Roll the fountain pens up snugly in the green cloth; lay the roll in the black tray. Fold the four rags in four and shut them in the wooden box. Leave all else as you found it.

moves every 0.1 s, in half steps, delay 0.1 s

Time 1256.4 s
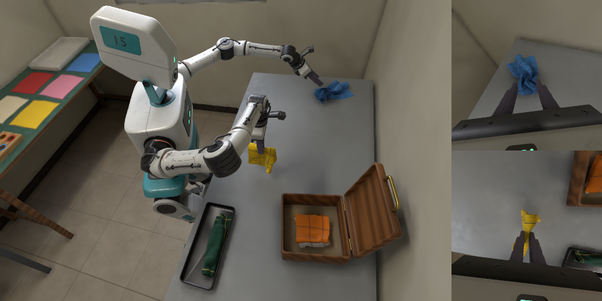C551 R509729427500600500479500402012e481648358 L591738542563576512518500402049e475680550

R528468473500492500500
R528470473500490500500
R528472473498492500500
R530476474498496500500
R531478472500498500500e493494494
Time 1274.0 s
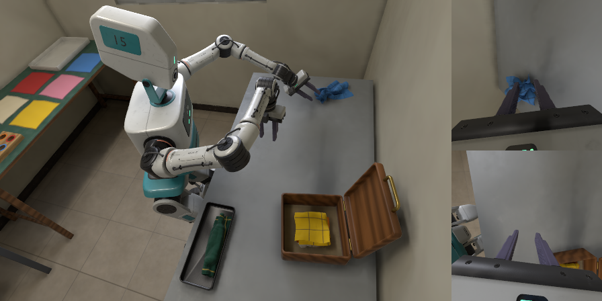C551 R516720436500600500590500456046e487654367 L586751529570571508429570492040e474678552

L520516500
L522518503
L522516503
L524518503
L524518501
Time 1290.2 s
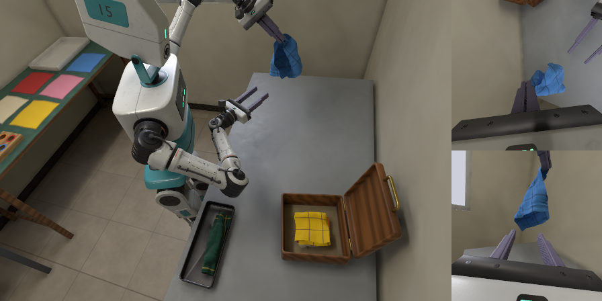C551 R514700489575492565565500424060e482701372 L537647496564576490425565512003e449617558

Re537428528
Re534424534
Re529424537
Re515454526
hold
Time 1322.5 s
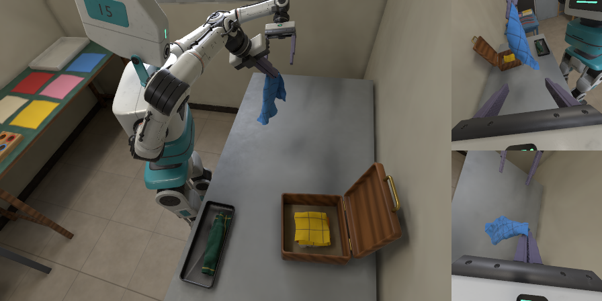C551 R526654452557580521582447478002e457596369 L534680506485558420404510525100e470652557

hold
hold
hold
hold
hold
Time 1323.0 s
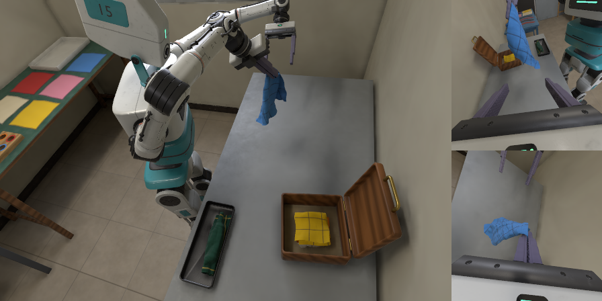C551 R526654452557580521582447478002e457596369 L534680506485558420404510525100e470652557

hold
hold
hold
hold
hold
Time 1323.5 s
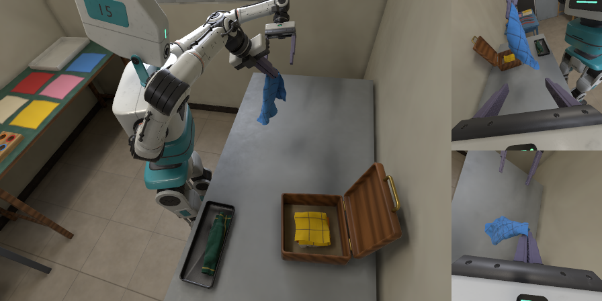C551 R526654452557580521582447478002e457596369 L534680506485558420404510525100e470652557

hold
hold
hold
hold
hold
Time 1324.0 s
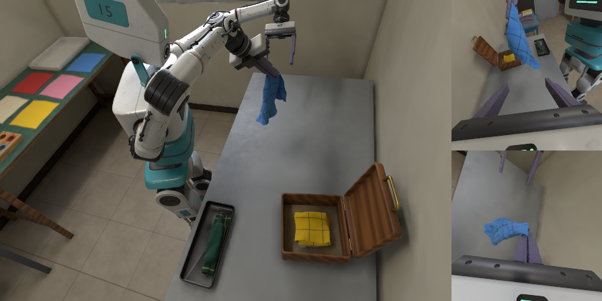C551 R526654452557580521582447478002e457596369 L534680506485558420404510525100e470652557

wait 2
L499504496498500502497
L498508489495500503500
L497514483491498504500
L496520479487498505500
L495526474484498507491e494540507
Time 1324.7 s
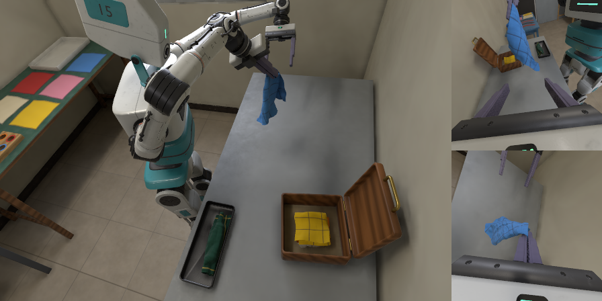C551 R526654452557580521582447478002e457596369 L534682503485555418403509524097e469654557

Re502502500 L496528471482498506486e497550505
L496530469480496508500e497552503
L494530468480496508494e495550503
R500500500 L496528469480496508500e498552498
L496528469482498508494e498554491
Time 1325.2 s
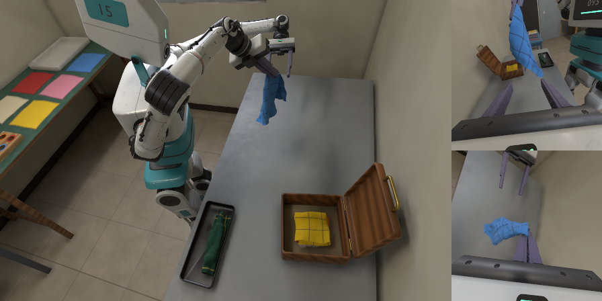C551 R526654452557580521582447478002e458596369 L533690495484539409402507520077e468667558

L497530467482498508500e496554489
L495530466480498508495e494552489
L494528468480498506500e493554486
L496528471482496506496e493552486
L498526473484498507500e494548480
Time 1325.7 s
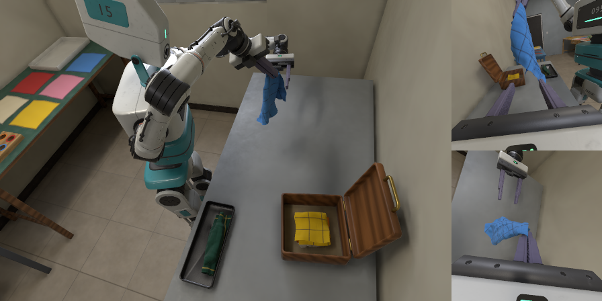C551 R526654452557580521582447478002e458596369 L532698486484520403402503517066e467681555

L497522477487498505500e498542481
L497516483489498504500e495532487
L498510489493498505500e496522491
L499506494
L500502498498500500497
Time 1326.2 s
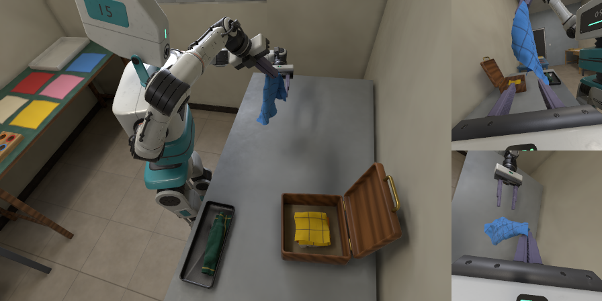C551 R526654452557580521582447478002e458596369 L531703481485508401401500515062e466691551

hold
hold
hold
hold
hold
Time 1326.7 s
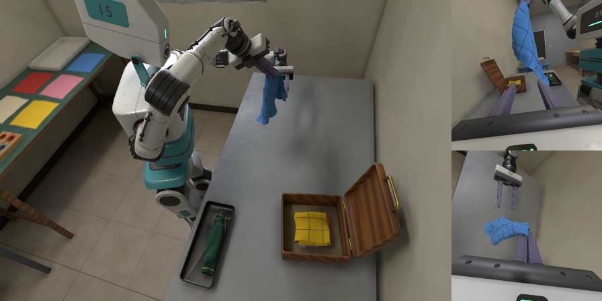C551 R526654452557580521582447478002e458596369 L531703481485507401401500515059e466692551

hold
L500500498500502500500
L501500496498504502494
L504500493496506501500
L504498489494508501493
L504498482493510503500
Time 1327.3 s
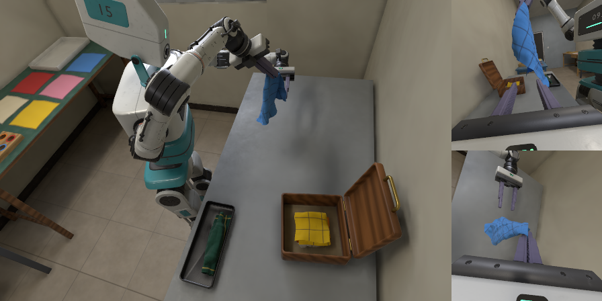C551 R526654452557580521582447478002e457596369 L532703480482504402402500518046e468692548

L502498480491512502493
L501498478491512502500
L499498475491512502495
L495498474491512502500
L491498474493510503500
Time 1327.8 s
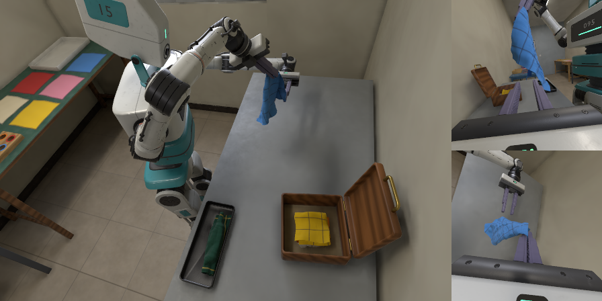C551 R526654452557580521582447478002e457596369 L532703474471496404404500529034e477689534

L492498472
L492498472
L488498469500500500500
L487498465
L488498461
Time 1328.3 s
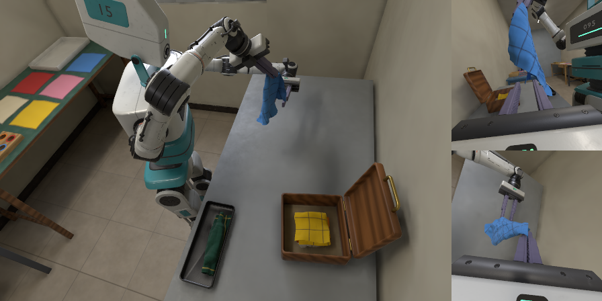C551 R526654452557580521582447478002e458596369 L529702465467493406405500533034e478692531

L486496460500500500497
L485496464
L488498471
L490498478
L493498484
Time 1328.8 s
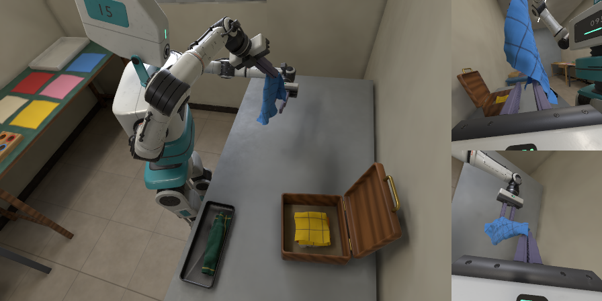C551 R526654452557580521582447478002e458596369 L526701455467493406405500533031e474696532

L495500493
hold
hold
L500498500500500500485
hold
L500500500
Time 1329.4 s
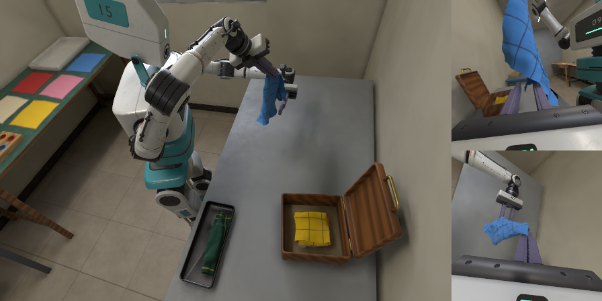C551 R526654452557580521582447478002e458596369 L525701454467493406405500533031e474698533

hold
L500500500500500500484
hold
hold
hold
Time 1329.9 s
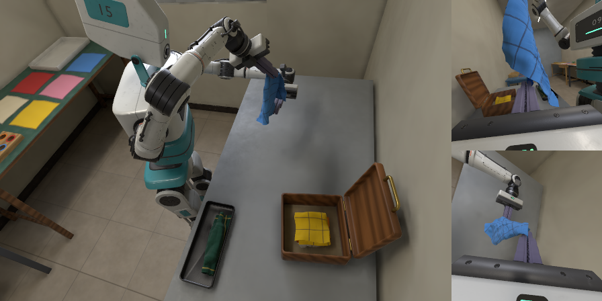C551 R526654452557580521582447478002e458596369 L525701454468493406405500533002e474698533

hold
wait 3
L503500505500500500510
L504502511500500500514
L507502516
L510502521500500500526
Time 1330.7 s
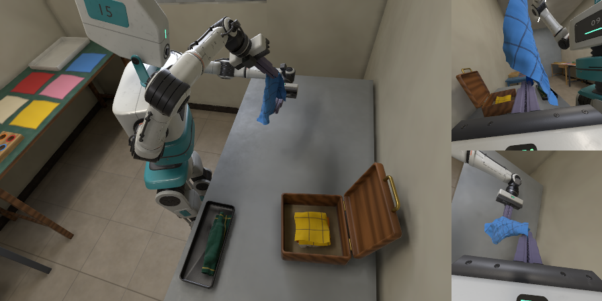C551 R526654452557580521582447478002e458596369 L525701456467493406405500533002e474697533

L508500520
L508502520500500500522
L510502522
L510500521500500500506
L507500516
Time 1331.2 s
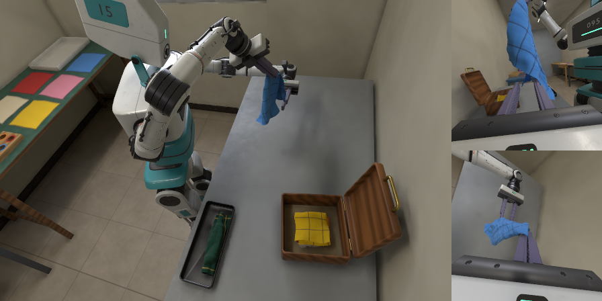C551 R526654452557580521582447478002e457596369 L528702462468493406405500532045e476695532

L504502511
L503502507
hold
hold
hold
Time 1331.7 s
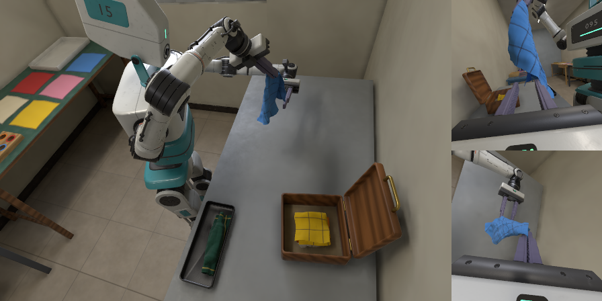C551 R526654452557580521582447478002e457596369 L529702464468493406405500532044e477693531

hold
hold
hold
hold
hold
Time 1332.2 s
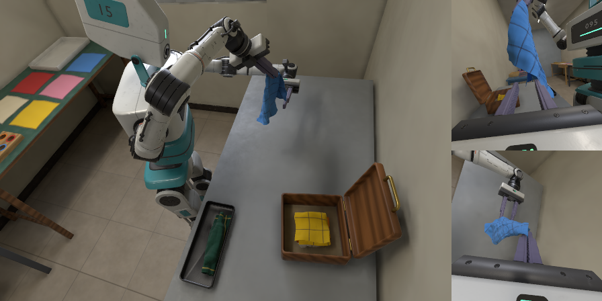C551 R526654452557580521582447478002e458596369 L529702464468493406405500533044e477693531

hold
hold
hold
hold
hold
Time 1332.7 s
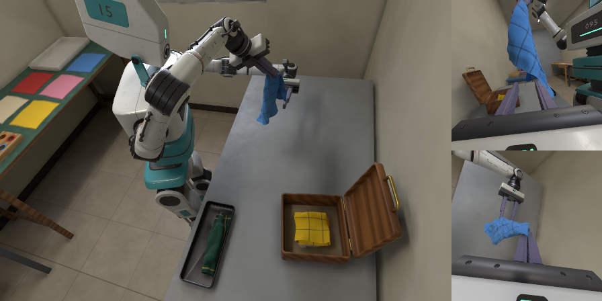C551 R526654452557580521582447478002e458596369 L529702464468493406405500533044e477693531

hold
hold
hold
hold
hold
L497500493
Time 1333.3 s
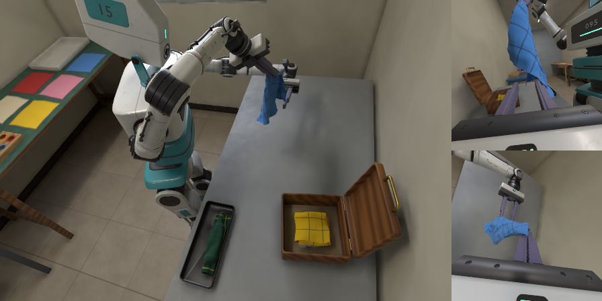C551 R526654452557580521582447478002e458596369 L529702464468493406405500532044e477693531

L495498485500500500497
L492498478
L491498476
L489500473
L489500473
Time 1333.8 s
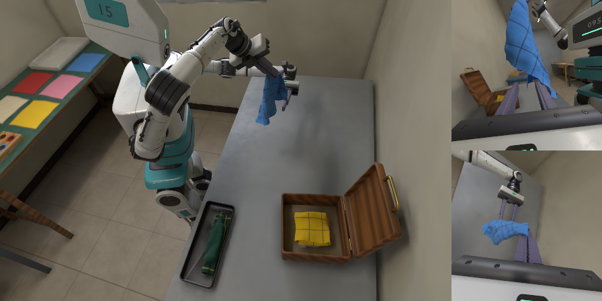C551 R526654452557580521582447478002e458596369 L527702459468493406405500533041e475696532

L491498476
L494498482
hold
L498500498
L500500500500500500477
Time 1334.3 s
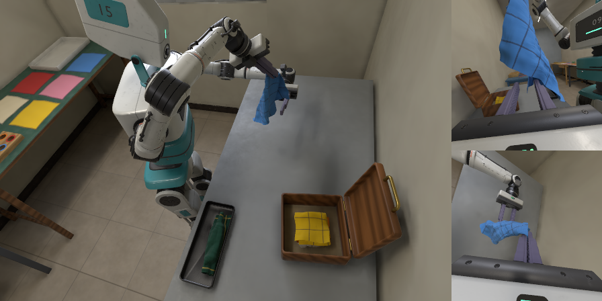C551 R526654452557580521582447478002e458596369 L525701454467493406405500533041e474698532

hold
hold
hold
hold
hold
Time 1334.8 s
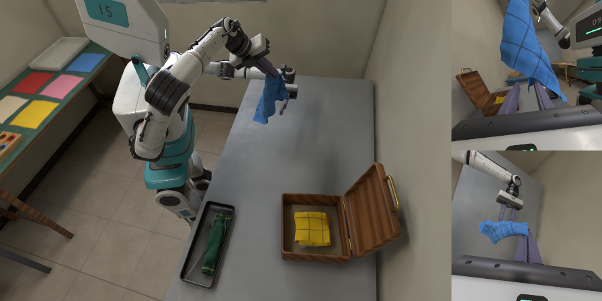C551 R526654452557580521582447478002e458596369 L525701454467493406405500533027e474698532

L500500500500500500482
hold
hold
hold
hold
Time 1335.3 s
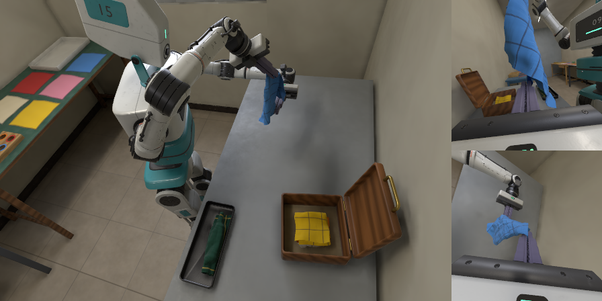C551 R526654452557580521582447478002e458596369 L525701454467493406405500533002e474698532

hold
hold
hold
hold
hold
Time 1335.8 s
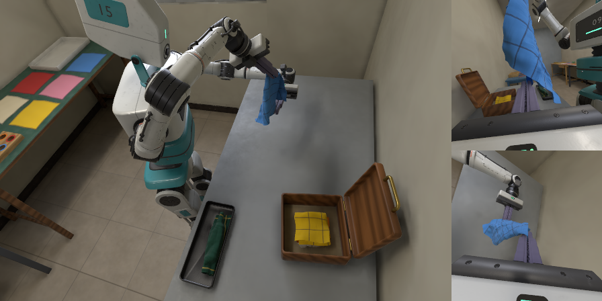C551 R526654452557580521582447478002e458596369 L525701454467493406405500533002e474698532

hold
hold
hold
hold
hold
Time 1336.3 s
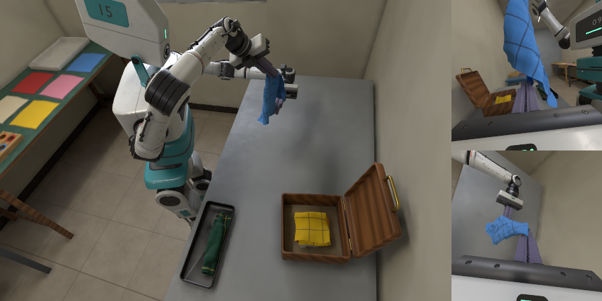C551 R526654452557580521582447478002e458596369 L525701454468493406405500533002e474698532

hold
hold
hold
hold
hold
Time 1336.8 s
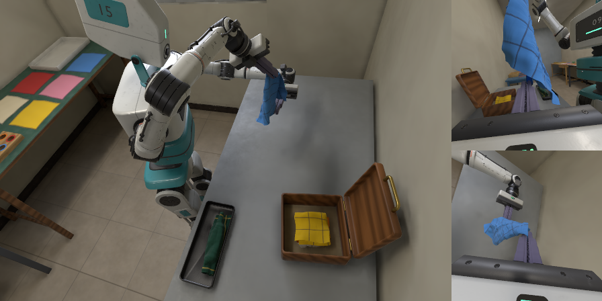C551 R526654452557580521582447478002e458596369 L525701454468493406405500533002e474698532

hold
hold
hold
hold
hold
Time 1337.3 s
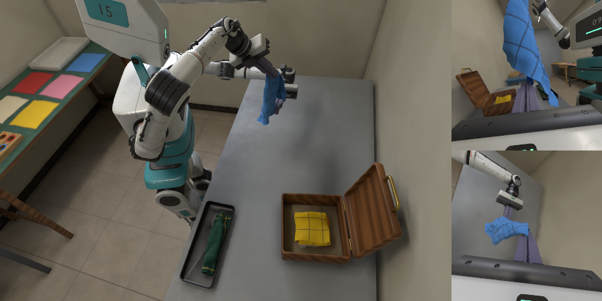C551 R526654452557580521582447478002e458596369 L525701454468493406405500533002e474698532

hold
hold
hold
R498500502 L501500496
R497500503 L500500492502498498500
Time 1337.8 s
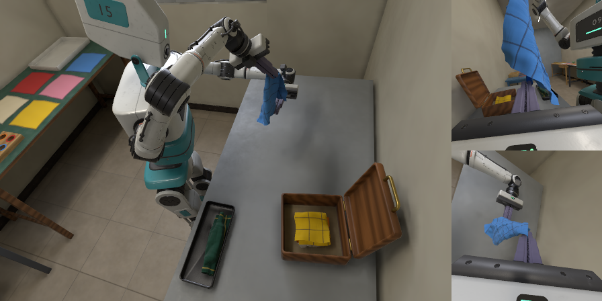C551 R526654452557580521582447478002e458596369 L525701454468493406405500533002e474698532

R497500505500498500500 L498502489
R494500507500496500500 L498502489504496499500
R494502507500494500500 L499502485506496499500
R492502509502494500500 L499500484507496497500
R490502510502494500500 L500500482507494497500
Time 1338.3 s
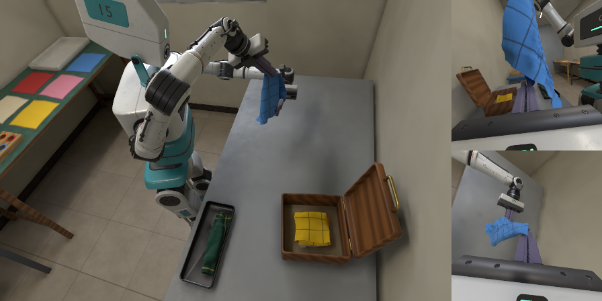C551 R524654454556580523583447480002e458596369 L525702451470497405405500530002e473699533

R489502512502494500500 L500500480509492498500
R489502514502492500500e496496499 L501500478511492496500
R487502514502492498500e494496499 L502500480511492496500
R485502511502492498500 L502500482511492498500
R485502511502492500500 L503502484511492498500e499490516
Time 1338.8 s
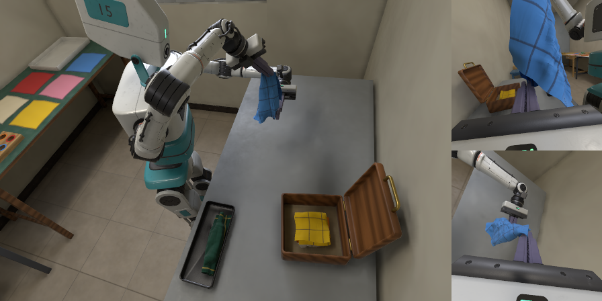C551 R521655457554579527584448485002e457596368 L525701445476506403403500524002e471699537

R483502511502492500500 L507502487513492497500
R483502513504492499500 L508500491513492497500
R483500511504492499500 L506502491513494499500
R482500508504492501500 L508500491513494499500
R482500508504494501500 L510500492515492499500
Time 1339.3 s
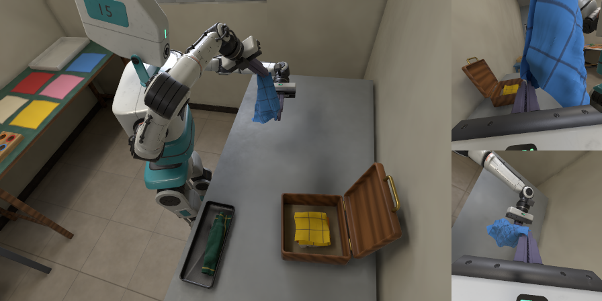C551 R517657459553579532584447490002e458596367 L527700442482515403402500518002e471696540

R479502510504494499500 L510500492515492499500
R479502512504494499500 L508498491515492499500
R479500510504492501500 L510496492515492499500
R478500510504492501500 L512496492515492499500
R475502511504494501500 L514494493515492499500
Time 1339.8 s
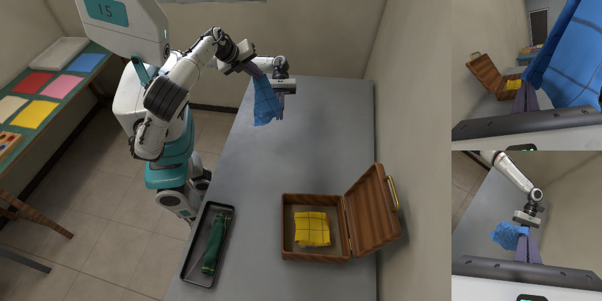C551 R512659460551578536585447494002e457597365 L529697441488526404401500512002e472691542

R475502511504494499500 L514494493515492499500
R475502513506492499500e490498492 L514494493515490499500
R475502513506492501500 L514494493515490499500
R475500513506492501500 L516494493515492499500
R475500513 L516494493512492501500
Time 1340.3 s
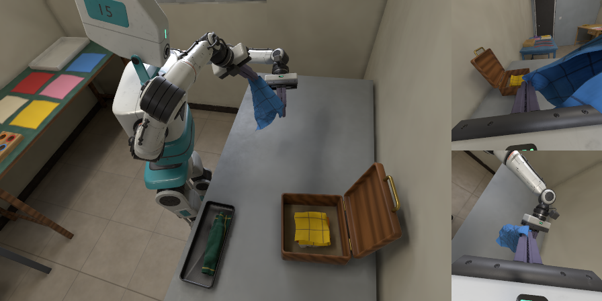C551 R507661461550578538585447497002e456596364 L531693440494536407400500506002e474685544

R477500511506494501500 L516498493512492501500
R477498513505492503500 L515500495510492500500
R479496514 L515502495510492500500
R481496514507494504500 L514504493508492500500
R481494514508494502500 L514506493506492499500e506482499
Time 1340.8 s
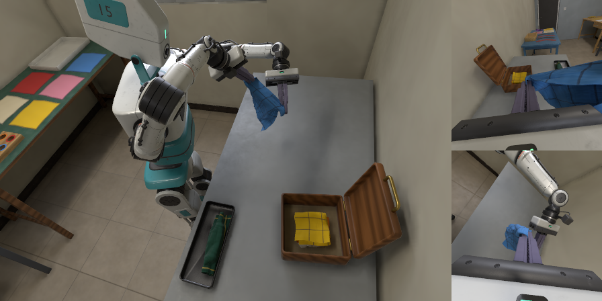C551 R504663462549577540585447499002e455596363 L533690439497543410400500504002e476680543

Le504486501
hold
R486492516 L513510495504494501500
hold
hold
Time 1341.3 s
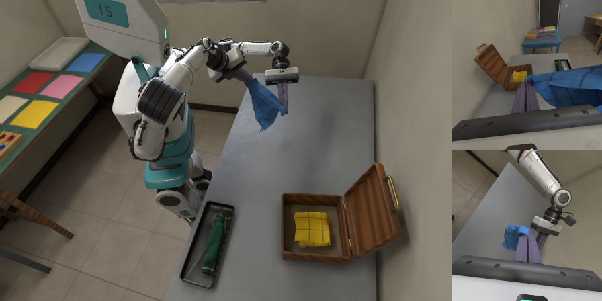C551 R503664462550577540584446499002e455596363 L533689439498544410400501503002e477678544

hold
hold
hold
hold
hold
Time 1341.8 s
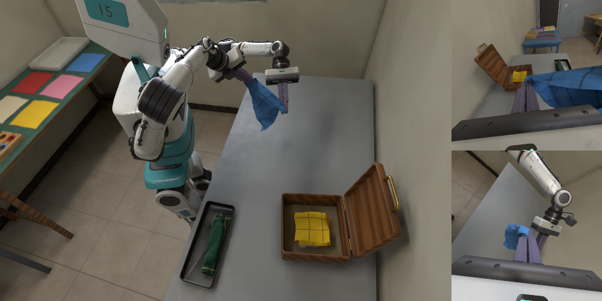C551 R503664462550577540584446499002e455596363 L533689439497544410400501503002e477678544

hold
hold
hold
hold
hold
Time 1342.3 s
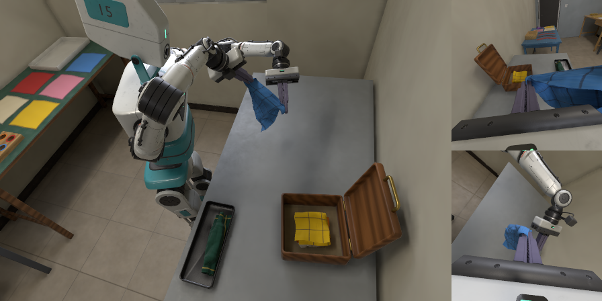C551 R503664462550577540584446499002e455596363 L533689439497544410400501503002e477678544

hold
R489492512 L509508498506494501500
R492496509 L506504501
R492498507 L505502505506496499500
R493500503 L505500507506498499500
R496502499505498503500 L502498511508500500500
R499504496 L501498513510502500500
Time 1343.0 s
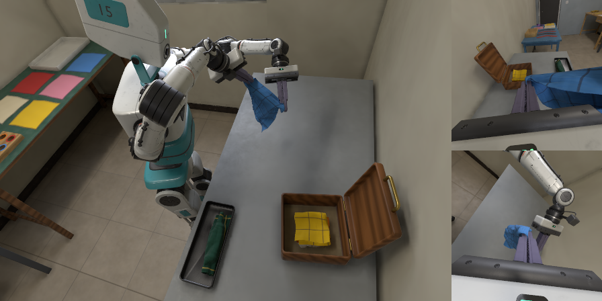C551 R503664462549576542585447499002e455597361 L533688441498547412400501503002e476676545

R495504495503500503500 L503500513510502500500
R491504492502502500500 L505502515510502500500
R490504490502502500500 L506500518510502500500
R488504489502502500500 L504500519510502500500
R488506487502502502500 L504500521511504498500
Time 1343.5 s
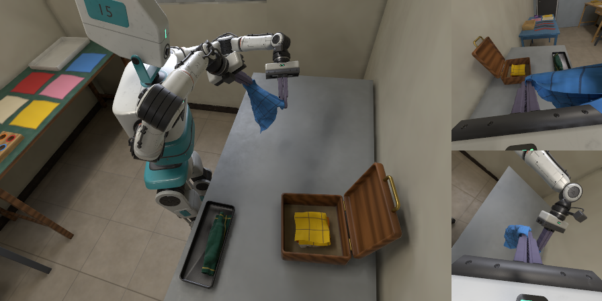C551 R502665460549576544585447497002e454598358 L533688445496554416400500505002e478672544

R489506485502502502500 L503498525511504498500
R490506481502502500500e501510478 L501498525510502500500
R490506481502502500500e505514477 L501498523510502500500
R492506480502504502500e501512478 L499498522511504498500
R494508480 L495498522511504498500
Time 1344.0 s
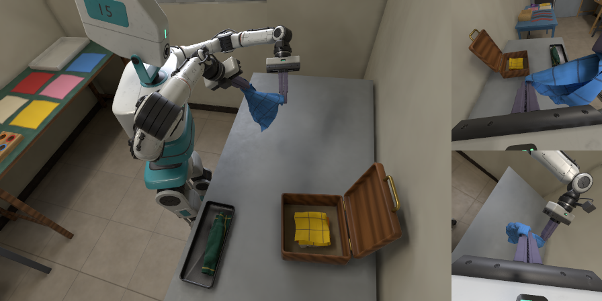C551 R499666456549575545585448494002e454600353 L534687452494562422400500508002e478668544

R495508483502502500500 L495498523511504498500
R496508481502502500500 L493498521511504498500
R496508481502502500500 L492496519510504500500
R496508481502502500500 L490496516512504501500
R495506483502502500500 L490496516511504498500
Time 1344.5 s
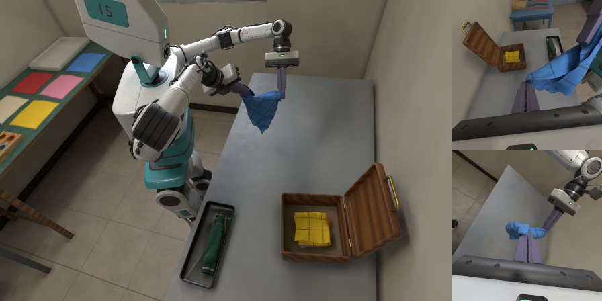C551 R498669450549575545586449491002e452602348 L532687458492570429401501512002e478664545

R495506483502504502500 L489496514511504498500
R497506483 L489496514510504500500
R497508483502502500500e500516480 L487498512510504500500
R497508483502502500500e505520478 L487498512511502498500
R497506485502502500500e504520480 L487496512511502496500
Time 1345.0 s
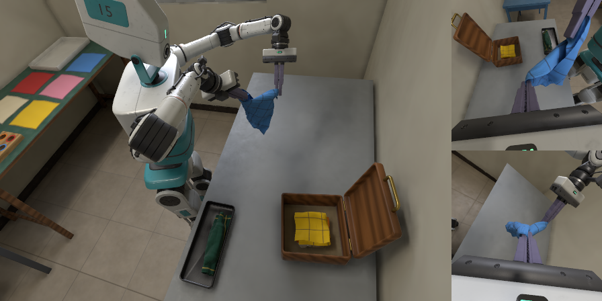C551 R497670446550574545586450488002e451605343 L529686461490577436401500515002e478660545

R497506485502502500500 L485496511511504498500
R499506484502504500500 L483496511511504498500
R499508484 L483496511511504498500
R497506483502502500500 L483498513511504498500
R500506482502502500500 L483498515511502498500
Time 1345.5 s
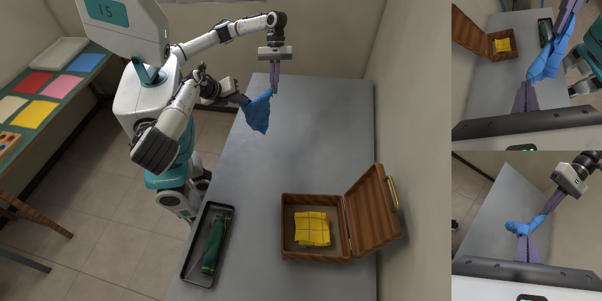C551 R496672441551573545585450485002e451609338 L525685464490583445402501518002e478657546

R502506482502504500500 L483496513511502498500e494482507
R502506482 L481496512511504498500
R504506482502504502500 L479496512509504498500
R504508482 L479498512509504498500
R504508482500502500500 L477496511511504498500
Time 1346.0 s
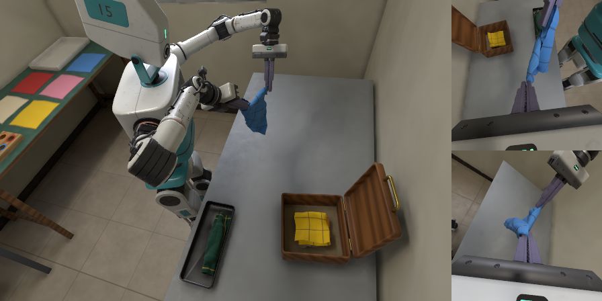C551 R497674436551573545585451481002e449613333 L520684468491588453402501521002e476653548

R506506483500502500500 L478496510511504498500
R505506485502504500500 L478496510511502498500
R505506487 L480498508508502500500
R504504489502502500500 L482498506508502500500
R504502491 L485498505506502499500
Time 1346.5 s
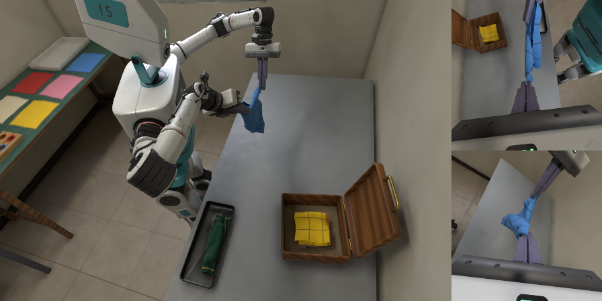C551 R498676432552572545585452479002e448617329 L513683470491592462403500523002e475651549

R504502491500502500500 L487498503506502499500
R504502493 L489498506504502499500
R501502496500502500500 L493498503502502498500
R500502498 L498498502
L498500500
